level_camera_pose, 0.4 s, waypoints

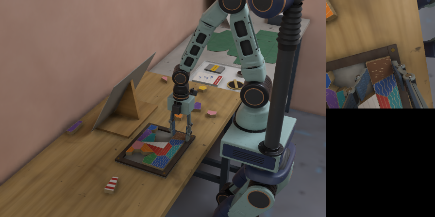R 63 1048 1448, 0 100 0, 89 0 -45, 54. Base. Camera 1086, 0 54 84, 100 1 0
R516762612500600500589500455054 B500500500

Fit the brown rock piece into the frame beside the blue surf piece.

R516762612501600500589499455079
